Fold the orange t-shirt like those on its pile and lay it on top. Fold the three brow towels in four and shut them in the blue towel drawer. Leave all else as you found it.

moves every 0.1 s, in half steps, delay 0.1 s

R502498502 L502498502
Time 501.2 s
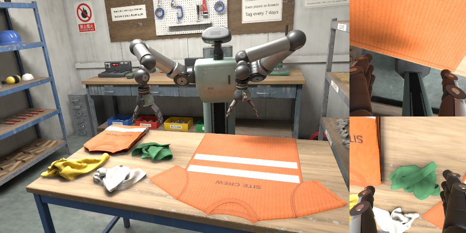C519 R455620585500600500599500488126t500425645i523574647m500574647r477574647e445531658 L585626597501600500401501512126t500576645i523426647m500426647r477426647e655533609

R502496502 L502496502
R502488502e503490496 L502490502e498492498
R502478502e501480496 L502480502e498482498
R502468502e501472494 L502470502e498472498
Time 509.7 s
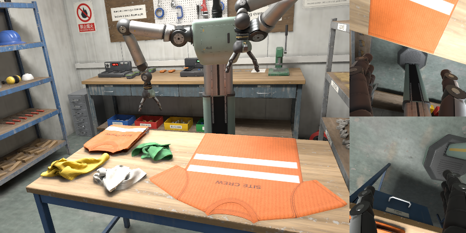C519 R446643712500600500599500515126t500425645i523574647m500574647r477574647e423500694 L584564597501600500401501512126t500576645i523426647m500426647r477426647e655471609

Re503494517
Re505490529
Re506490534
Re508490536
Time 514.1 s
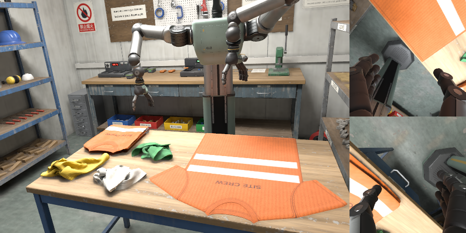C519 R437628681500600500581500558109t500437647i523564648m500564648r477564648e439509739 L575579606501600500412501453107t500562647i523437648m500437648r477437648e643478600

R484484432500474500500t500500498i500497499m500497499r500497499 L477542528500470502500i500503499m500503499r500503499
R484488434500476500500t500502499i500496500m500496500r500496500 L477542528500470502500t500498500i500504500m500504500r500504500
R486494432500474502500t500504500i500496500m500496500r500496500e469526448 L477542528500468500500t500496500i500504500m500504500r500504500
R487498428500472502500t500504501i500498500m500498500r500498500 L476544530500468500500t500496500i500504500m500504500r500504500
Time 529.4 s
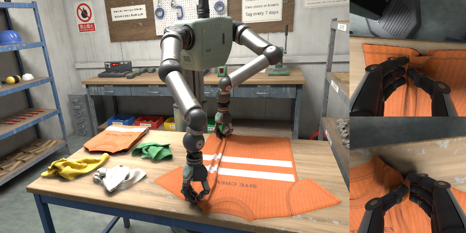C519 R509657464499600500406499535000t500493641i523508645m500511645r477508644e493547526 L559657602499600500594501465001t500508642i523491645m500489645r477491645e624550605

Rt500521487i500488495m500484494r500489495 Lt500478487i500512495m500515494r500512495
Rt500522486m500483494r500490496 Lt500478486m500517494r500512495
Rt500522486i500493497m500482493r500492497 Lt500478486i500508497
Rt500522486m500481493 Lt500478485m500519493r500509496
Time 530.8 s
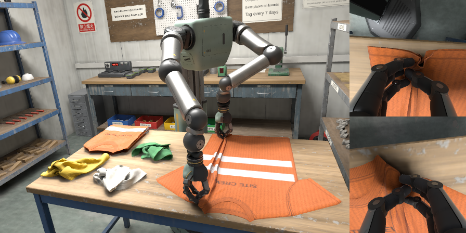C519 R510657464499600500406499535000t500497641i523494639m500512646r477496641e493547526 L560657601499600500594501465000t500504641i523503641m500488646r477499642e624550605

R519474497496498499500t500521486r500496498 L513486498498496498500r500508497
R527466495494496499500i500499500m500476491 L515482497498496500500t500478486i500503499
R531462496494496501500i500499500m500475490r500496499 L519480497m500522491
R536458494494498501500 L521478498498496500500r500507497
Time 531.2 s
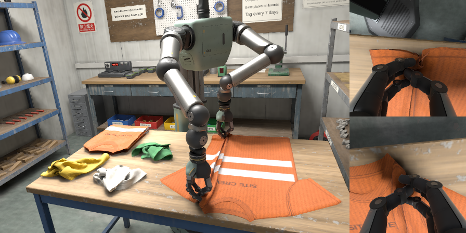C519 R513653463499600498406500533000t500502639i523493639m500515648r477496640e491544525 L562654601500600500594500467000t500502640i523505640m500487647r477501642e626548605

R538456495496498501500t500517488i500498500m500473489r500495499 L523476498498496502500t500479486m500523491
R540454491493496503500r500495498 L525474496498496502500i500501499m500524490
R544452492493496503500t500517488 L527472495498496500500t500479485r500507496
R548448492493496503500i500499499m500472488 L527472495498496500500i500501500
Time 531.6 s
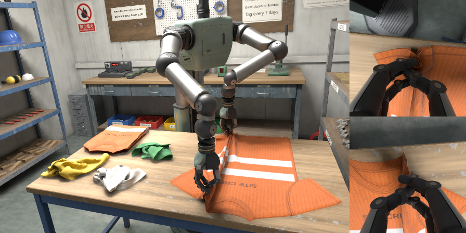C519 R521644460498600493405500531000t500503639i523492639m500515649r477494641e492539524 L567649599499600498595500469000t500501641i523507639m500486647r477502642e632544606

R548446492491496503500t500518488 L527470497498496502500t500479485r500507497
R552446493491496503500 L529470497498496502500r500506497
R552446493491496503500 L531468497498496500500e527468509
R554442494491496503500i500499500r500495497 L531468496498494500500i500501500m500525490
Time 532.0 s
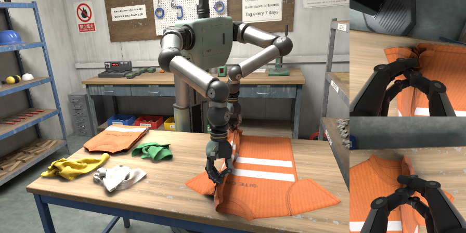C519 R532633458496599488404500528000t500503639i523491639m500516649r477494641e495534523 L573643598499600496596500472000t500501641i523507639m500486647r477503642e638539609

R554442496491496503500 L531468496498494500500
R553442497491496503500t500518487 L533468500498496502500
R553442497491496503500m500471487 L533466500496496501500t500478485r500506497
R553444497491494503500 L531468499496496499500
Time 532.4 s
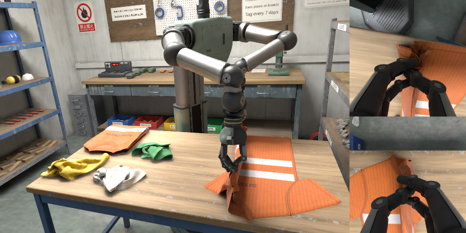C519 R544621456495598481403500525000t500504639i523490639m500516649r477494641e501528522 L580636596498600495597500475000t500501641i523508639m500486648r477504642e645532612

R553444497494496501500 L531468499498496500500
R549448499494496501500 L531470499498494500500i500501499m500526489
R551448501491496503500 L530470501r500506497
R546450502491496503500 L528472501498496502500t500478484
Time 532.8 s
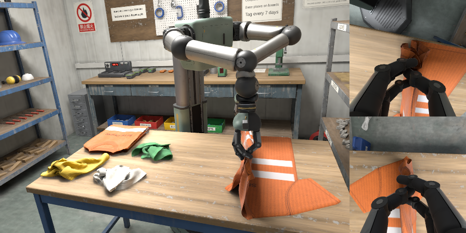C519 R556610454495597476402500521000t500504639i523490639m500516649r477494641e509523522 L586629596499600492598500479000t500500641i523508639m500486648r477504641e651527616

R546452502492496501500 L526474503498496502500
R542456504494496501500 L526476503498496500500
R538458503494498501500 L524476502498496500500
R534462504494498501500 L520478502e517478517
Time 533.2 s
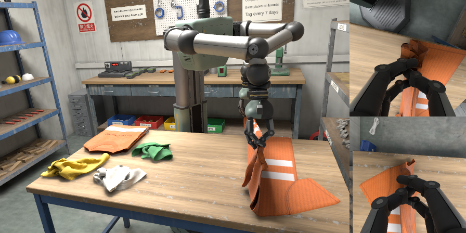C519 R566600454495595470402500518000t500504639i523490639m500516649r477494641e515518523 L592624596498600491598500481000t500500641i523509639m500486648r477505641e656522621

R530468505496498501500 L518482503498498500500
R526472505496498501500 L513484504498498500500
R519480506 L509488504
L506494503500498500500
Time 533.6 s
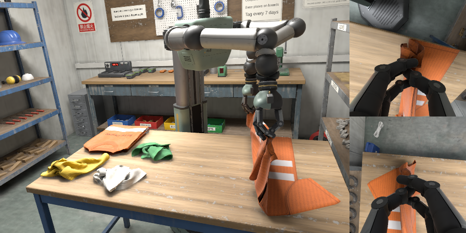C519 R573593454494594467401500516000t500504639i523490639m500516649r477494641e521515525 L596620595498599490599500483000t500500641i523509639m500486648r477505641e659518625

hold
R497498504
hold
hold
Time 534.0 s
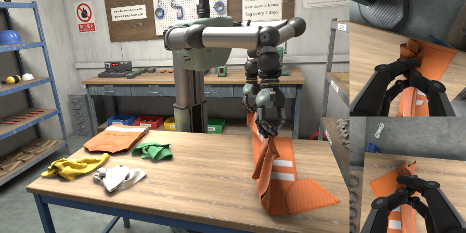C519 R574592454494594467401500516000t500504639i523490639m500516649r477494641e522514525 L597619595498599490599500484000t500500641i523509639m500486648r477505641e660518625

hold
hold
hold
hold
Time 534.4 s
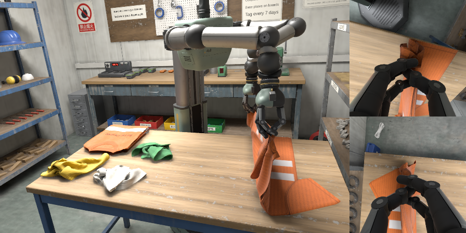C519 R574592454494594467401500516000t500504639i523490639m500516649r477494641e522514525 L597619595498599490599500484000t500500641i523509639m500486648r477505641e660518625

hold
hold
hold
hold
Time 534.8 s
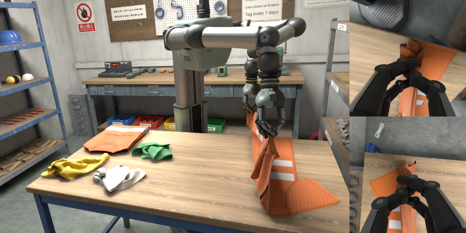C519 R574592454494594467401500516000t500504639i523490639m500516649r477494641e522514525 L597619595498599490599500484000t500500641i523509639m500486648r477505641e660518625

hold
hold
hold
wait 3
R491502504 L495502503
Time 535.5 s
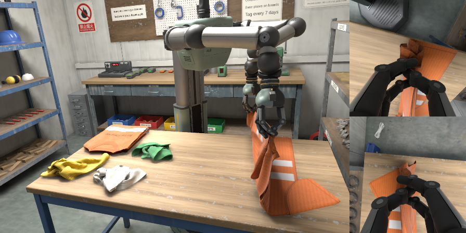C519 R574592454494594467401500516000t500504639i523490639m500516649r477494641e522514525 L597619595498599490599500484000t500500641i523509639m500486648r477505641e660518625

R483508505 L491504504
R477514504502502498500 L485506505502502500500
R475516504504502499500 L483508505
R473518503 L483510505
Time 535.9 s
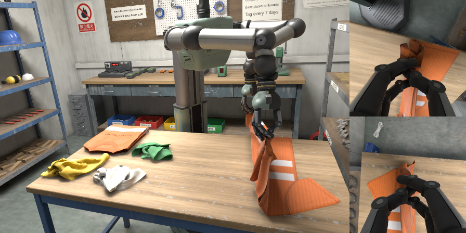C519 R570595454495594468401500517000t500504639i523490639m500516649r477494641e519515524 L594621596498600490599500483000t500500641i523509639m500486648r477505641e659519624

R471520505502502500500 L481512505500502500500
R468520506504502499500 L481512507
R466520506504502499500 L479512506500502500500
R464524508504502499500 L477514506502502500500
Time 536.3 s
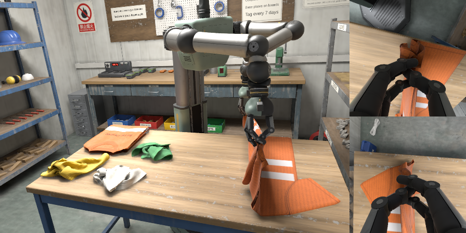C519 R564600454495595471402500518000t500504639i523490639m500516649r477494641e514518523 L590623596498600491598500482000t500500641i523509639m500486648r477505641e656522620

R462526507504504499500 L477514506502502498500
R460528507504504499500 L474516508502502498500
R460528507504502499500 L472516507500502500500
R458530509504502499500 L474518509500504500500
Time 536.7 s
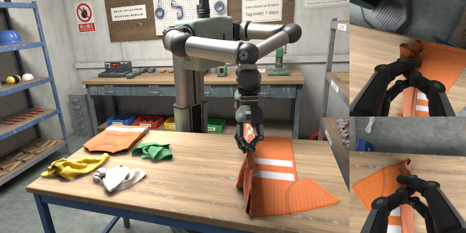C519 R555606455495596474402500520000t500504639i523490639m500516649r477494641e507520522 L585627597499600492598500480000t500500641i523509639m500486648r477505641e651525616

R458530509504504499500 L474518509502504500500
R455530510506504499500 L472518509
R453532510506504499500 L470518509502502500500
R453532510506504499500 L470518509
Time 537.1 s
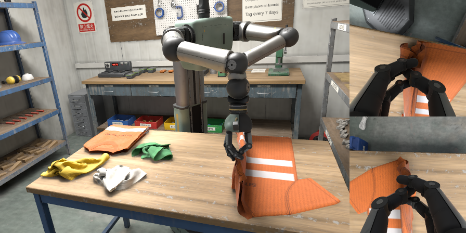C519 R546613457495597478403500523000t500504639i523490639m500516649r477494641e499524522 L579631598498600494597500478000t500500641i523509639m500486648r477506641e646529612

R455532510504502499500 L470518509500504500500
R455534512504502499500 L470518509500504498500
R453534512506504499500 L470518509502504498500
R453534512506504499500 L470518511
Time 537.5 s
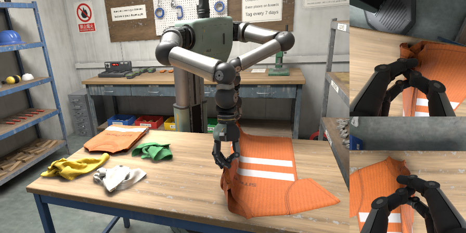C519 R536621458495598482403500525000t500504639i523490639m500516649r477494641e492527522 L572636599499600494597499475000t500500641i523509639m500486648r477506641e639534608

R453532512504504499500 L470518511502502500500e472516487
R455532514505502497500 L470518511502504500500e470514486
R455532512505502497500 L472518511e472514489
R455532514506504499500 L472518511500502500500
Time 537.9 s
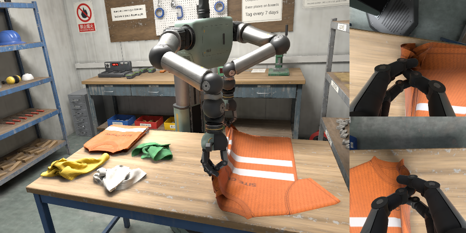C519 R526629460497599486404500527000t500504639i523490639m500516649r477494641e485530523 L565640601499600496596500472000t500500641i523509639m500486648r477506641e633537605

R457532515506504499500 L472518511502502500500
R459532515504504499500 L472518511502504500500
R459530513504504499500 L474516511
R459530513504502499500 L474516511500502500500
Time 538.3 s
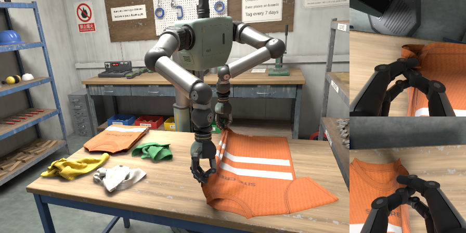C519 R516637463497600491405500530000t500504639i523490639m500516649r477494641e480533525 L559644602499600497595500470000t500500641i523509639m500486648r477506641e626541603

R459528513504502499500 L474516511502502498500
R461528515505502497500 L475516512
R465526514505502497500 L475516512500502500500
R465524514504504499500 L478514510500504500500
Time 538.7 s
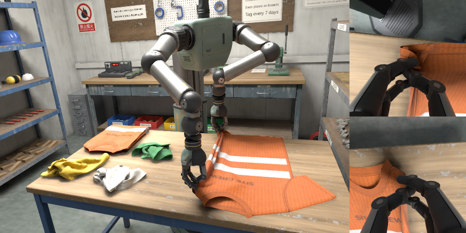C519 R508644465499600495405500531000t500504639i523490639m500516649r477494641e477536526 L554648604500600499595500469000t500500641i523509639m500486648r477506641e620545602

R469522513 L480512511
R469522513504502499500 L482512511502502500500
R471520513504502499500 L482512509
R475518512 L484510507500502500500
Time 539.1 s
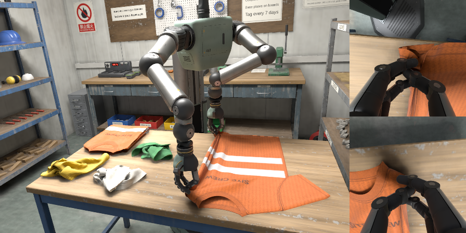C519 R501649467499600498406500533000t500504639i523490639m500516649r477494641e474539527 L549651605500600500594500467000t500500641i523509639m500486648r477506641e615548601

R477516512502502498500 L484508507500502500500e491520504
R480512511 L486508508e492528509
R482510509502502500500 L490506508e494526509
R491504506 Le497514506
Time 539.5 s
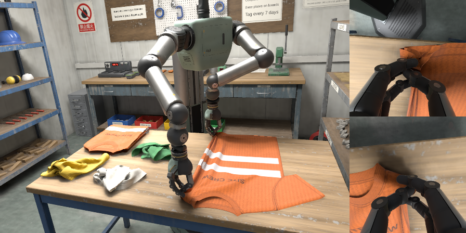C519 R496653469500600499406500534000t500504639i523490639m500516649r477493641e472540528 L546653607500600500594500466000t500500641i523509639m500486648r477506641e613552602

hold
L502500502
hold
hold
Rt500513491i500503502m500474489r500499499 Lt500482488i500497502m500523491r500501499
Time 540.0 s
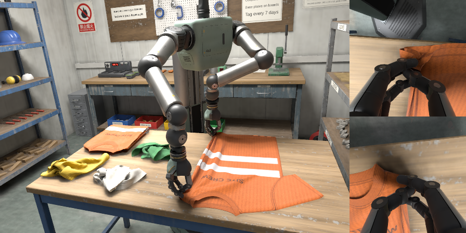C519 R495654469500600500406500534000t500504639i523490639m500516649r477493641e472541528 L546654607500600500594500466000t500500641i523509639m500486648r477506641e613554603

Rt500500499i500512505m500484494r500508503 L499500504t500496497i500489505m500514495r500493503
R499498504t500486505i500519507m500493497r500516505 Lt500510503i500482507m500505498r500485505
Rt500483506i500519506m500496497r500517505 Lt500513504i500482506m500503499r500484505
Rt500481507i500513504m500496497r500515505 L500498502t500514504m500503498r500485504
Rt500484505m500497498r500509503 Lt500511503r500490503
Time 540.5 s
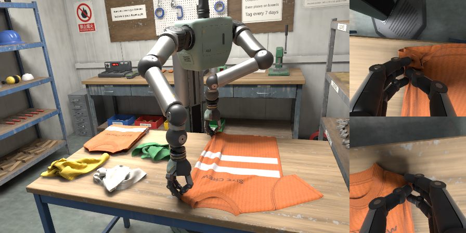C519 R495654470500600500406500534000t500496642i523505645m500513648r477506645e472541528 L545654607500600500594500466002t500507643i523494645m500487647r477494645e612554603

Rt500494502m500499500r500502501 Lt500504501r500497501
Rt500499500m500501500 Lm500499500
Rt500499499i500504500m500504500r500502499 Lt500502499i500496500m500495500r500499499
R499496504 L499498504r500498499
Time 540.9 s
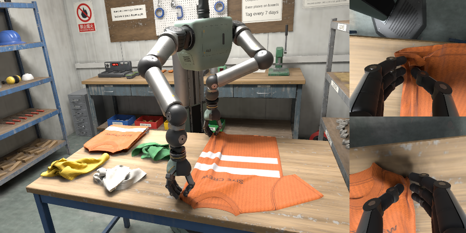C519 R495654470500600500406500535010t500484646i523511646m500511646r477513647e472541528 L545654607500600500594500466008t500515645i523489646m500489646r477486647e612554603

hold
Rt500500499i500501500r500501500 Lt500501500m500499500r500499500
Rt500497500i500504500m500504500r500503500 L500500502t500504500i500496500m500497500r500496500
R497498504t500499500i500501500m500501500r500501500 L498500502t500502500i500498500m500499500r500499500
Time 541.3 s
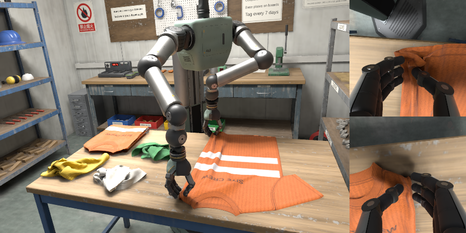C519 R495654470500600500406500534014t500483645i523515646m500515646r477515646e472541528 L545654607500600500594500466014t500517645i523485646m500485646r477485646e612554603

Rt500496500i500504500m500504500r500504500 L497500504t500505500i500495500m500496500r500496500
R497496504t500499500i500501500m500501500r500501500 L497498506t500501500i500499500m500499500r500499500
R495494505t500496500i500504500m500504500r500504500 L497496506t500504500i500496500m500495500r500496500
R495494505t500499500i500501500m500501500r500501500 L495496505t500501500i500499500m500498500r500498500
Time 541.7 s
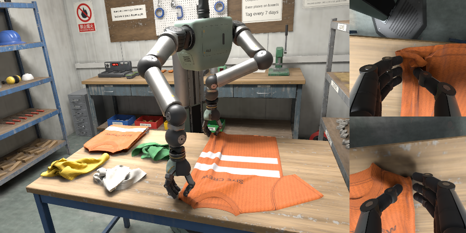C519 R494654470500600500406500534020t500481645i523518646m500518646r477518646e472541529 L545654607500600500594500466020t500520645i523481646m500482646r477482647e612555603

R495492507t500496500i500504500m500504500r500504500 L493494505t500505500i500496500m500495500r500495500
R495488507t500499500i500501500m500501500r500501500 L493490505t500501500i500499500m500499500r500499500
R495486505t500496500i500504500m500504500r500504500 L495488505t500504500i500496500m500496500r500496500
R495484505t500493500i500506500m500506500r500507500 L495486503t500507500i500493500m500494500r500494500
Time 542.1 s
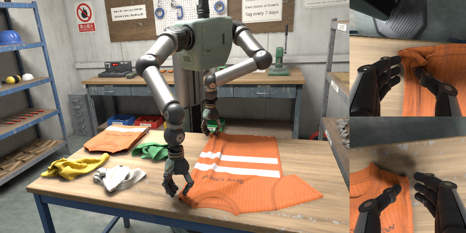C519 R493653470500600500406500534025t500478645i523521646m500521646r477521647e470540529 L543653608500600500594500466027t500523645i523479646m500478646r477478647e611554602

R497480504t500490500i500510500m500510500r500510500 L498480502t500510500i500490500m500491500r500490500
R499474504t500488500i500511500m500511500r500511500 L502474502t500512500i500489500m500489500r500489500
R504466503t500489500i500510500m500510500r500510500 L504468503t500510500i500491500m500491500r500491500
R506456501i500507500m500507500 L506460501r500494500e502466488
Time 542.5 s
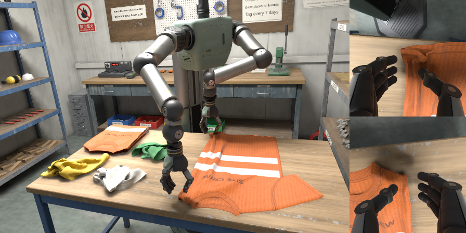C519 R492649470500600500406500535042t500470645i523529647m500529646r477529647e468538529 L543649608500600500594500466043t500531645i523470646m500470646r477470647e611552601

R508450501 L506452501e499446482
R508448501 L506450501e501446484
R506450501 L506450499e502448486
R506452501 L506454499e501442486
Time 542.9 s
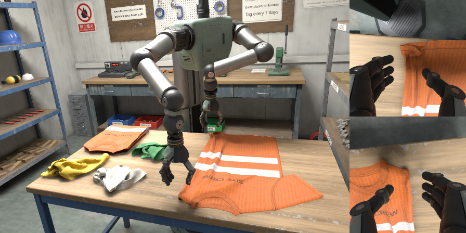C519 R494639470500600500406500534055t500463645i523536647m500535646r477535647e465533530 L544639607500600500594500466054t500537645i523465646m500465646r477465647e611543598

R506460501 L506462501e500452490
R506468501 L506470501
R504480503 L504482503
hold
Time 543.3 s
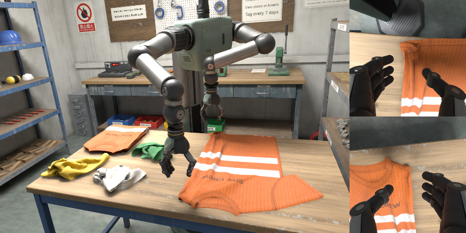C519 R495631469500600500406500535055t500463645i523536647m500536646r477536647e463530530 L545631607500600500594500466055t500537645i523465646m500465646r477464647e612533596

hold
hold
L500500502500502500500 B504503507
B511508523
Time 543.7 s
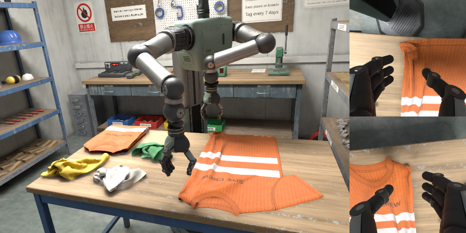C519 R495630469500600500406500534055t500463645i523536647m500536646r477536647e463530530 L546630607500600500594500466055t500537645i523465646m500465646r477464647e612533596

L506498503500500500500 B519513539
B522516546
L510500500 B520514540
B512509525
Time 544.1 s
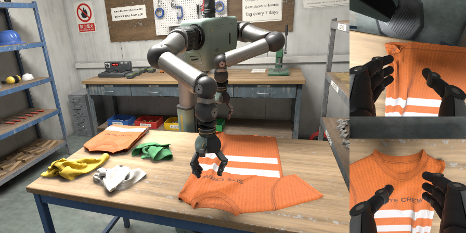C519 R528630463500600500403500523056t500463645i523536647m500536646r477536647e485530521 L562630606500600500597500477055t500537645i523465646m500465646r477464647e626533602

hold
hold
hold
hold
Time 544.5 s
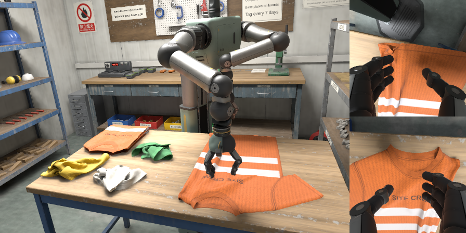C519 R533630463500600500402500521056t500463645i523536647m500536646r477536647e494529518 L563630606500600500598500479055t500537645i523465646m500465646r477464647e631533605

hold
hold
hold
hold
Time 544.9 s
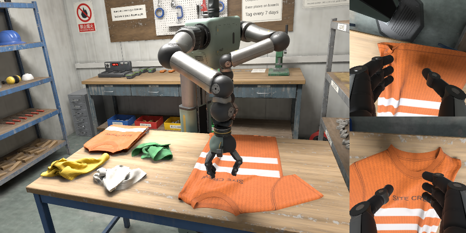C519 R535630463500600500402500521056t500463645i523536647m500536646r477536647e495530518 L565630606500600500598500480055t500537645i523465646m500465646r477464647e632533605

hold
hold
R510502500 L513504498
R519508497500502500500 L528510493500502500500
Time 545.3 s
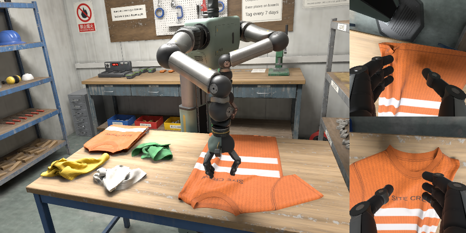C519 R534630463500600500402500521056t500463645i523536647m500536646r477536647e494530518 L564630606500600500598500479055t500537645i523465646m500465646r477464647e631533605

R523512494500504502500 L537514488500504502500
R524514492 L539516485500504502500
R526516491500504500500 L544518484
R526518491 L546520482500504500500
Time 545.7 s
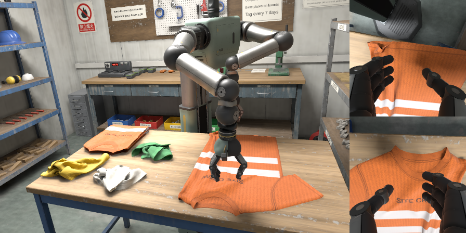C519 R539634460499600500403499523056t500463645i523536647m500536646r477536647e500531517 L572633603499600500597501477055t500537645i523465646m500465646r477464647e638533608

R530520489500502500500 L549522478
R533522488500502500500 L553524479500504500500
R533522488500504500500 L555524479
R532522490 L553524479498502500500
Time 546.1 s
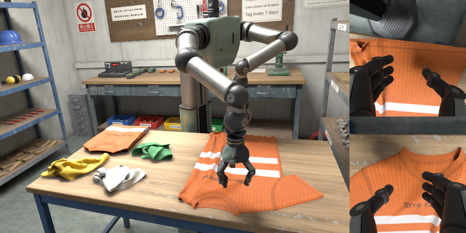C519 R546639457499600501403499525056t500463645i523536647m500536646r477536647e511535516 L583639598499600501597501474055t500537645i523465646m500465646r477464647e646534612

R530522491498504502500 L548524482498502500500
R526524491 L544526484500504500500
R519524493500504500500 L537524486500504500500
R517522497 L533524488e514502511
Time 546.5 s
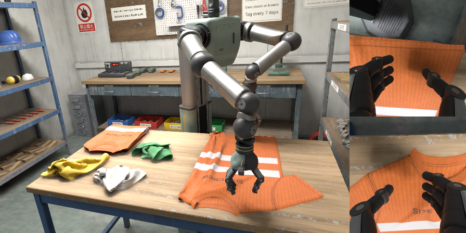C519 R552645454499600501404499527056t500463645i523536647m500536646r477536647e526540517 L593644593499600501596501472055t500537645i523465646m500465646r477464647e652535616

R514518499498502500500 L523522494500502500500e505504505
R510516500498502502500 L513520496500504500500e502506502
R499518504 L504520501
R497518506500502500500 L500520502
